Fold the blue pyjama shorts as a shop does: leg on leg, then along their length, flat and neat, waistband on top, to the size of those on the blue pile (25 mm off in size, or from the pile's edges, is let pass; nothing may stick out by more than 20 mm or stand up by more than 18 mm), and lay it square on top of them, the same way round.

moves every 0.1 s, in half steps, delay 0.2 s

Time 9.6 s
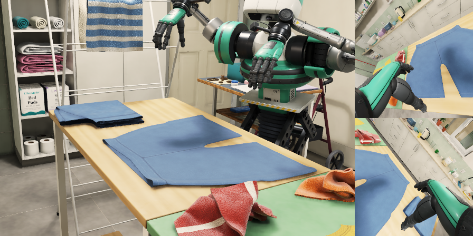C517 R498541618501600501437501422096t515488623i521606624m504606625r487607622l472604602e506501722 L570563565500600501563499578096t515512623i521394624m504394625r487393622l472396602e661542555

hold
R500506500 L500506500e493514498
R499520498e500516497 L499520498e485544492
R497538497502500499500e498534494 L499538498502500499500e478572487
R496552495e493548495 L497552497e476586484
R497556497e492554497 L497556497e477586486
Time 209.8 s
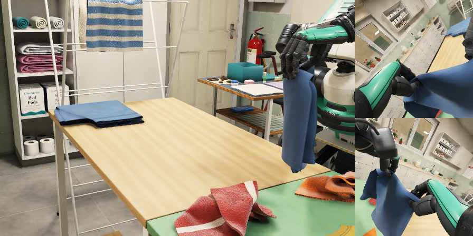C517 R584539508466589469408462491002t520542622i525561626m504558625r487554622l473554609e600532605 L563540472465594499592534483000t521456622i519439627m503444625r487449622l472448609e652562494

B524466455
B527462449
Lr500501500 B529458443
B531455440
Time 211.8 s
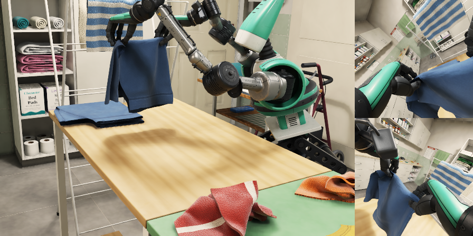C517 R486539618455589491416462540001t518543622i520562627m503556625r487552622l473553609e550532692 L449540598470594517571534438000t525457623i524440627m503446624r487450622l472448609e537562570

hold
hold
Rl500499500
hold
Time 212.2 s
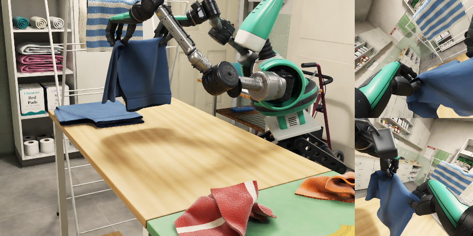C517 R486539618455589491416462540001t519543622i521561627m503556625r487552622l473553609e550532692 L449540598470594517571534438000t525457623i524440627m503446624r487450622l472448609e537562570

hold
hold
hold
hold
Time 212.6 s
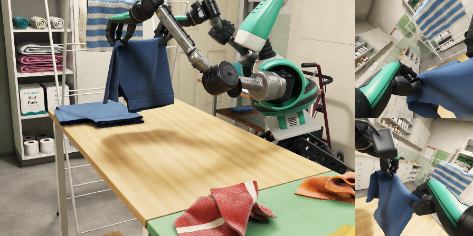C517 R486539618455589491416462540001t519543622i521561627m503556625r487552622l473552609e550532692 L449540598470594517571534438000t525457623i524440627m503446624r487450622l472448609e537562570

hold
hold
hold
hold
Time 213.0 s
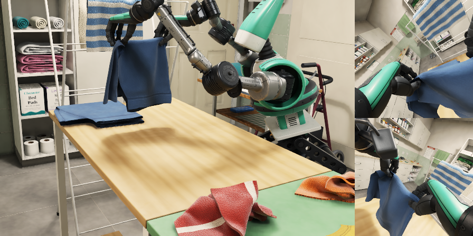C517 R486539618455589491416462540001t519543622i521561627m503556625r487552622l473552609e550532692 L449540598470594517571534438000t525457623i524440627m503446624r487450622l472448609e537562570

hold
hold
hold
hold
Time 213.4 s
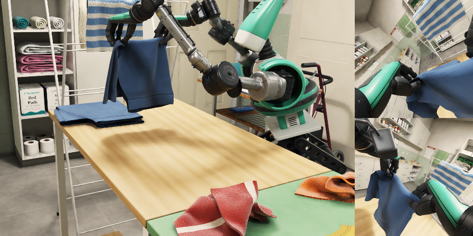C517 R486539618455589491416462540001t519543622i521561627m503556625r487552622l473552609e550532692 L449540598470594517571534438000t525457623i524440627m503446624r487450622l472448609e537562570

hold
hold
hold
hold
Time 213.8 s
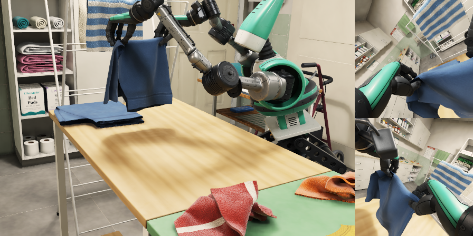C517 R486539618455589491416462540001t519543622i521561627m503556625r487552622l473552609e550532692 L449540598470594517571534438000t525457623i524440627m503446624r487450622l472448609e537562570

hold
hold
hold
hold
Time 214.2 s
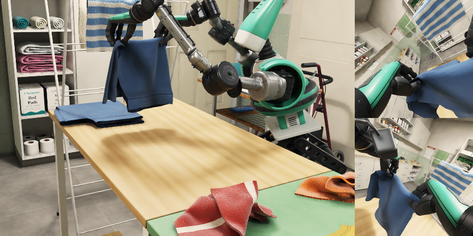C517 R486539618455589491416462540001t519543622i521561627m503556625r487552622l473552609e550532692 L449540598470594517571534438000t525457623i524440627m503446624r487450622l472448609e537562570

hold
hold
hold
hold
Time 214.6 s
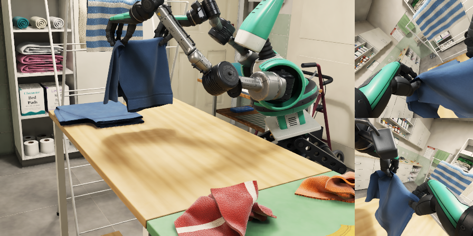C517 R486539618455589491416462540001t519543622i521561627m503556625r487552622l473552609e550532692 L449540598470594517571534438000t525457623i524440627m503446624r487450622l472448609e537562570

hold
hold
hold
hold
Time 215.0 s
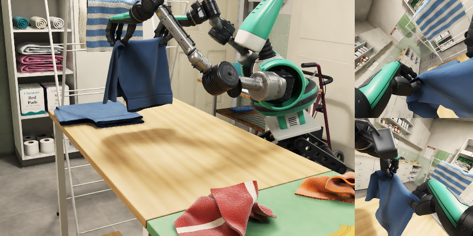C517 R486539618455589491416462540001t519543622i521561627m503556625r487552622l473552609e550532692 L449540598470594517571534438000t525457623i524440627m503446624r487450622l472448609e537562570

hold
hold
hold
hold
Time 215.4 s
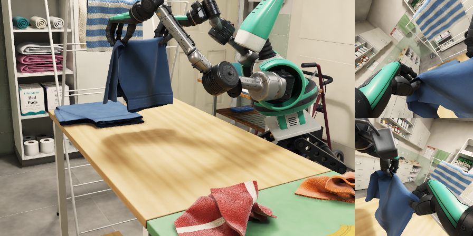C517 R486539618455589491416462540001t519543622i521561627m503556625r487552622l473552609e550532692 L449540598470594517571534438000t525457623i524440627m503446624r487450622l472448609e537562570

hold
hold
hold
hold
hold
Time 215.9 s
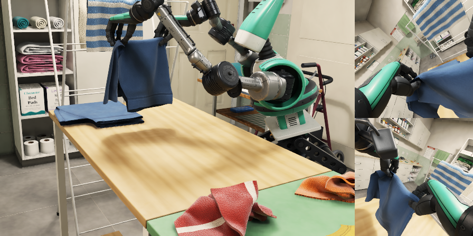C517 R486539618455589491416462540001t519543622i521561627m503556625r487552622l473552609e550532692 L449540598470594517571534438000t525457623i524440627m503446624r487450622l472448609e537562570

hold
hold
hold
hold
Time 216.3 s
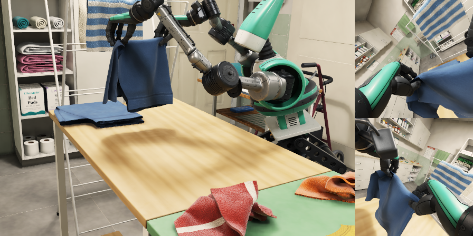C517 R486539618455589491416462540001t519543622i521561627m503556625r487552622l473552609e550532692 L449540598470594517571534438000t525457623i524440627m503446624r487450622l472448609e537562570

hold
R492502497498498501500 L493502495
R482506495498496501500e500500500 L484506490498498501500
R478508493497494500500e500498497 L478508490500498503500
R478508493496494501500 L478508490500498503500
R478508493497494503500 L478510490500498503500
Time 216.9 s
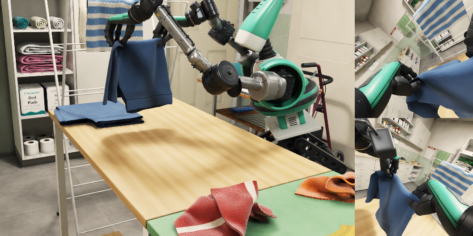C517 R483540617455589489416462539001t519543622i521561627m503556625r487552622l473552609e550532692 L447541597469594516571534438000t525457623i524440627m503446624r487450622l472448609e537561571

R476510494497494503500 L478510493
R476512494496494501500 L478512493498498504500
R476514497496494501500 L478512493
R476516497498494501500 L476516494500498503500
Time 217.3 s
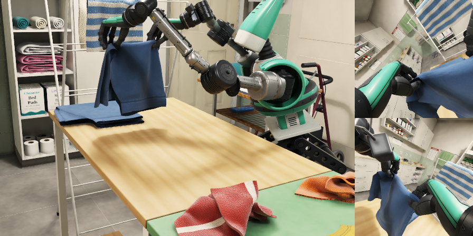C517 R478543616455588485414462536001t519543622i521561627m503556625r487552622l473552609e548535692 L442544595468593516571535439000t525457623i524440627m503446624r487450622l472448609e536561573

R477518498498496501500 L479516497500496503500
R477520498497496500500e493508504 L479520497498496504500
R476522497496496501500e493506504 L476522497
R477524498496496501500 L475524498498496501500
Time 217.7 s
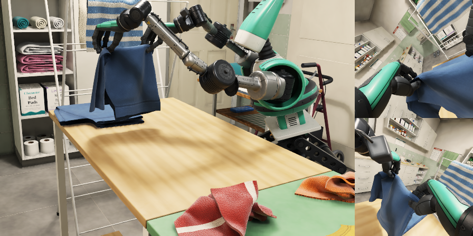C517 R473547615455588482413463533001t519543622i521561627m503556625r487552622l473552609e546537693 L437548594465593515572536441000t525457623i524440627m503446624r487450622l472448609e535562574

R479526500497496500500 L477526501500496503500
R479528503497496500500 L480528504498496504500
R480528507497498500500 L481528506
R482526513 L484526512498498501500
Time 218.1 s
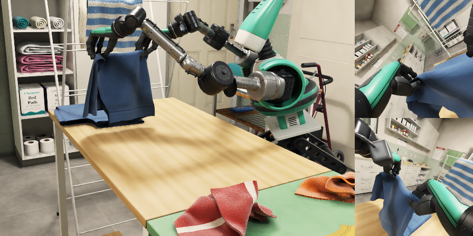C517 R468552614456587479412464531001t519543622i521561627m503556625r487552622l473552609e543540695 L431554594464592513573537442000t525457623i525440627m503446624r487450622l472448609e534564576

R485526516499502498500 L483526517498498501500
R486526517500504497500 L483524520
R486526520500506497500 L484524522498500501500
R486524523500506497500 L486526523497500500500
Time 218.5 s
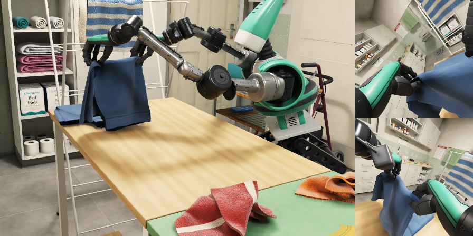C517 R464559617457587478412465532001t519543622i521561627m503556625r487552622l473552609e541543697 L427560596462592511573537443000t525457623i525440627m503446624r487450622l472448609e532567577

R485524526499506496500 L485524526
R485524526500506497500 L485522526498498501500
R484522524500506497500 L486522523498498501500
R486522523500506497500 L485522526498498501500
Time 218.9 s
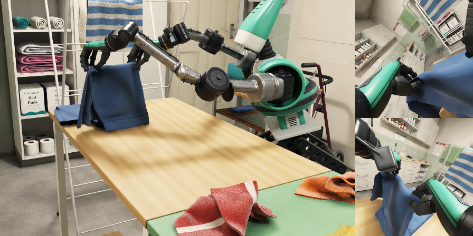C517 R460564622458589480413467536001t519543622i521561627m503556625r487552622l473552609e538545700 L424565601463592510573536442000t525457623i525440627m503446624r487450622l472448609e531569580

R487522525 L485520526
R487520525500504500500 L485520526498498501500
R485518526502504499500 L485520526
R487520525502504499500 L485518526498498501500
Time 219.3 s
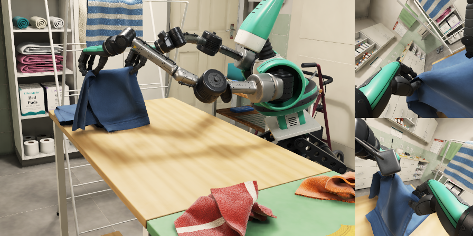C517 R457569627459589481413468539001t519543622i521561627m503556625r487552622l473552609e537547703 L421570606462592509574536443000t525457623i525440627m503446624r487450622l472448609e530571582

R487518525500504497500 L486518523
R487516525499504498500 L487518525498498501500
R487516525500504500500 L487516525
R487516525 L488514523498498501500
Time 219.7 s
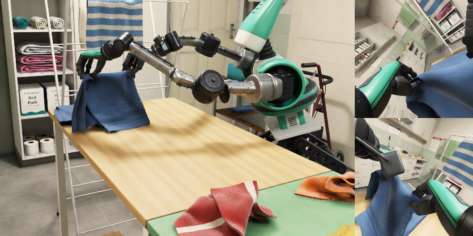C517 R454574632460590483414469541001t519543622i521561627m503556625r487552622l473552609e535549706 L418575612462592507574536443000t525457623i525440627m503446624r487450622l472448609e528573586

R488514523 L488514523498496501500
R490514522 L487514522
R490514522500502500500 L488512523
R489514520 L490510522500498503500
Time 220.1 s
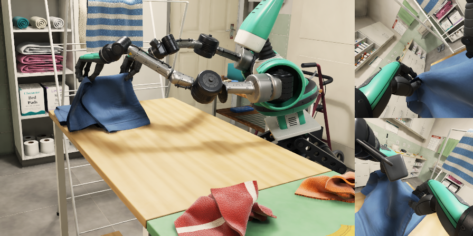C517 R451577638459590484415469542001t519543622i521561627m503556625r487552622l473552609e534551710 L415578616461592506575536445000t525457623i525440627m503446624r487450622l472448609e527573589

R489512520 L490512519498496501500
R490510519 L489512520
R492508518 L490508519500498500500
R495504512 L494504511
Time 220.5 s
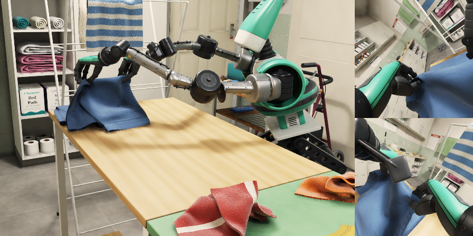C517 R448581642459590484415469543001t519543622i521561627m503556625r487552622l473552609e533553713 L412582621461592505576535446000t525457623i525440627m503446624r487450622l472448609e526573593

hold
hold
hold
hold
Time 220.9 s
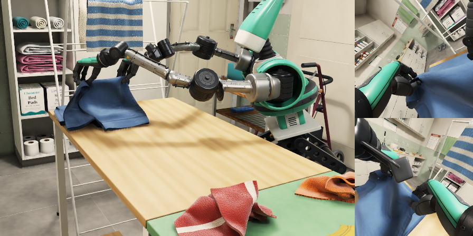C517 R447582644459590484415469543001t519543622i521561627m503556625r487552622l473552609e533553714 L411583623461592505576535446000t525457623i525440627m503446624r487450622l472448609e526573595

hold
hold
R503498500 L498498501
hold
hold
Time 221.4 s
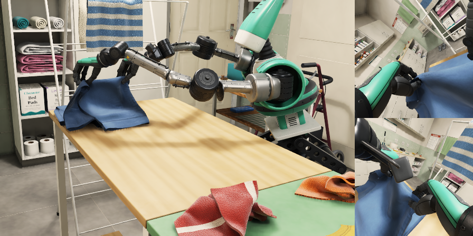C517 R447582644459590484415469543001t519543622i521561627m503556625r487552622l473552609e533553714 L411583623461592505576535446000t525457623i525440627m503446624r487450622l472448609e526573595

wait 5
R503498497 L503498497 B501499500
R505498496 L505498496 B502498500
R506498492 L505498493 B503496500
R508498491500502500500 L506498489 B503495500
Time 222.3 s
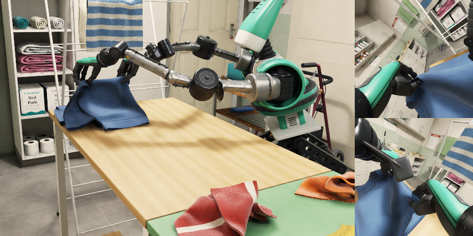C517 R447582644459590484415469543001t519543622i521561627m503556625r487552622l473552609e532553714 L411583623460592505576536446000t525457623i525440627m503446624r487450622l472448609e526573595

R511498488 L509498486 B505493501
R514498485 L514498485 B506492501
R514498483 L512500484 B507491500
R514500483 L513500481e509508471 B507490500
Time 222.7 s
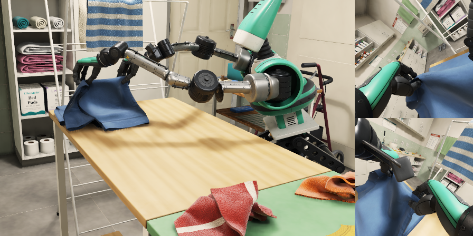C517 R447581643459590485415469543001t519543622i521561627m503556625r487552622l473552609e531553715 L411582623460592505576536446000t525457623i525440627m503446624r487450622l472448609e525575594

R517498480 L516498478e511508470 B508488501
R517498477 L517498477e512510471 B509488501
R519496476 L517498477 B509487500
R519498476 L517500474 B509487500
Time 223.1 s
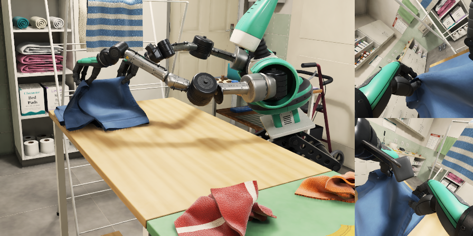C517 R447582644459590485415469543001t519543622i521561627m503556625r487552622l473552609e528553717 L411583623460592504577536446000t525457623i525440627m503446624r487450622l472448609e524577592

R520498474 L520500474 B509487501
R520498474 L519498476 B510487501
R519498473 L519498473 B510486501
R519498476 L517500474 B510486501
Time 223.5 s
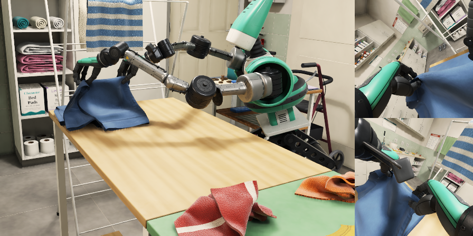C517 R448582644459590484415469543001t519543622i521561627m503556625r487552622l473552609e525553718 L411582623460592504577536446000t525457623i525440627m503446624r487450622l472448609e523580592

R518498479 L517500477 B509487501
R520498477 L517498477 B509488500
R517498477 L517498477 B508489500
R516498478 L515498481500502500500 B507490500
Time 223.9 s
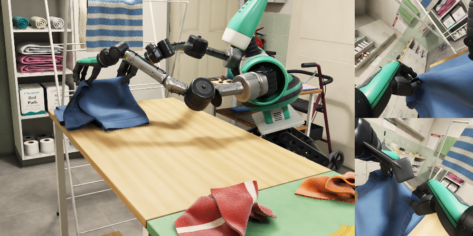C517 R447582644459590484415469543001t519543622i521561627m503556625r487552622l473552609e522553720 L411583623460592504577536447000t525457623i525440627m503446624r487450622l472448609e522582593

R514498483 L512500484 B507491501
R514496485 L512498484 B506492501
R511498488 L509498486 B505493500
R509498489 L508500491 B504494500
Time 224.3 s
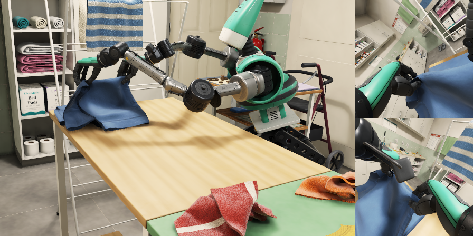C517 R447582644459590484415469543001t519543622i521561627m503556625r487552622l473552609e520553720 L411582623460592505576536446000t525457623i525440627m503446624r487450622l472448609e521583594

R508498493 L508496493 B503496500
R505498496 L505498496 B502497500
hold
hold
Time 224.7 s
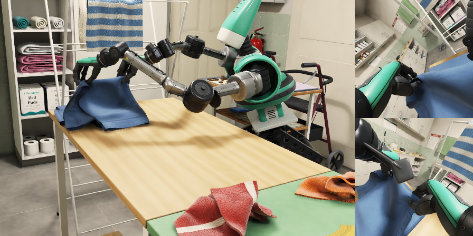C517 R447582644459590484415469543001t519543622i521561627m503556625r487552622l473552609e520553721 L411582624460592505576536446000t525457623i525440627m503446624r487450622l472448609e521583594

hold
hold
hold
hold
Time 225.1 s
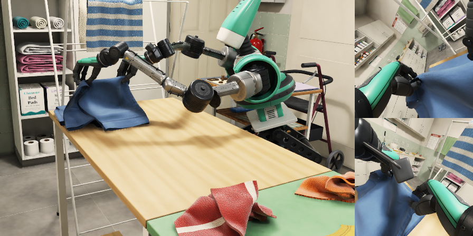C517 R447582644459590484415469543001t519543622i521561627m503556625r487552622l473552609e520553721 L411583624461592505576536446000t525457623i525440627m503446624r487450622l472448609e521583595

R497502508500502500500 L497502508
R492508515500506500500 L492508515
R490512519502508499500 L489512520500502500500
R489512520500508497500 L489512520
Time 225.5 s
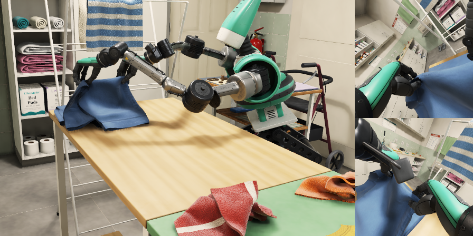C517 R446582646459590485416469544001t519543622i521561627m503556625r487552622l473552609e519554721 L410583625461592505576536446000t525457623i525440627m503446624r487450622l472448609e520583596

R489512520500506497500 L487510519
R487514522500508500500 L486512520500502500500
R487514522502508499500 L486514523
R486514523502508499500 L486516523
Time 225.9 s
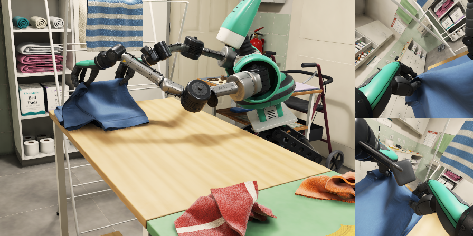C517 R444586650460591488418470549001t519543622i521561627m503556625r487552622l473552609e518555722 L407586629461592505576535445000t525457623i525440627m503446624r487450622l472448609e518584599

R486516523502510499500 L486516523498502501500
R487518525502510499500e494522502 L487516525
R488520523500508497500 L487518525
R486520523499508498500 L486520523500500500500
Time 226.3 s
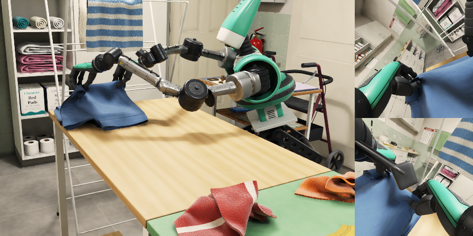C517 R441589655460591492421470553001t519543622i521561627m503556625r487552622l473552609e518558723 L404590634461592505575535443000t525457623i525440627m503446624r487450622l472448609e516584603

R486520523499508498500 L486520523
R487520522500506497500 L486518523
R487520522500506497500 L487520522
R489520520499506498500 L489520520
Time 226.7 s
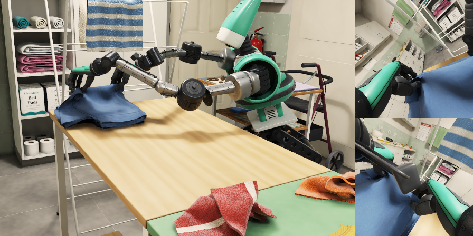C517 R438594660462592493423472558001t518543622i521561627m503556625r487552622l473552609e516561724 L401595639461592505575535443000t525457623i525440627m503446624r487450622l472448609e515585607

R489520520499506498500 L489520520498500501500
R490518519499506498500 L489520520
R489518518499506498500 L490520519
R490518516500504497500 L492518515498498501500
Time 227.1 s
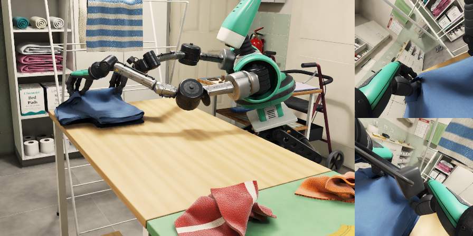C517 R435598664463593494425474561002t518543622i521561627m503556625r487552622l473552609e516564726 L399599643461592505575535443000t525457623i525440627m503446624r487450622l472448609e513586610

R492518515500504497500 L491518514
R493514514499504498500 L491516514
R497508508
L500502503
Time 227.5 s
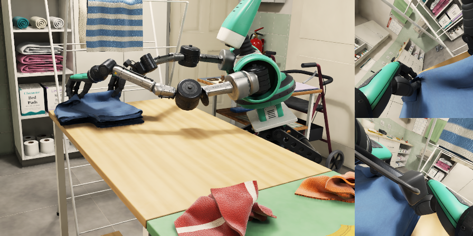C517 R433602667464593495427475563001t518543622i521561627m503556625r487552622l473552609e515566726 L397604646461592504575534443000t525457623i525440627m503446624r487450622l472448609e512586613

L501498502
hold
hold
R498502504 L498502504
R497504505 L495504507
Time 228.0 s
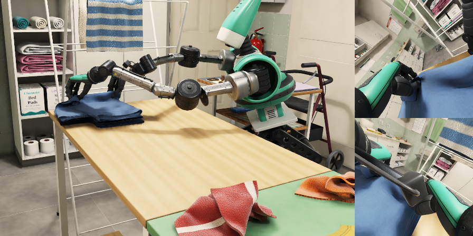C517 R433603667464593495427475564001t518543622i521561627m503556625r487552622l473552609e515566727 L397604647460592504575535443000t525457623i525440627m503446624r487450622l472448609e512586614

R497506508 L494508508
R497508508499500498500 L495508510
R497508508499498498500 L495508507
R497506505 L495506507i495525489
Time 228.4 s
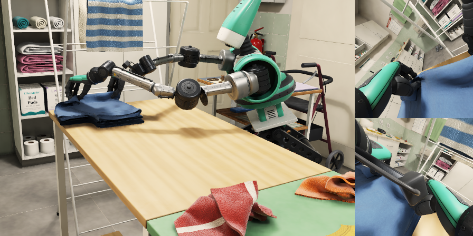C517 R432604669464593494427476564001t518543622i521561627m503556625r487552622l473552609e515567728 L396605648460592504575535443000t525457623i525440627m503446624r487450622l472448609e512586615

R495502507t500522490i499479492m501493497r500501500l500502500 L495502507500500500500t494477488i495520492m501506497r500498500l500498500
R494498508t498506498i500489496m501498499r500505500l500505500 L494498508t492494497i497510496m501501499r500494500l500495500
R492494509t497491501i500499498m501505500r501508499l499511500 L492494507t492510502i500500499m501493501r501490500l500491500
R494494508t496493502i500497498m501502500l500506500 L490494506500500500500t492508502i501503499m501497501r500494500l500494500
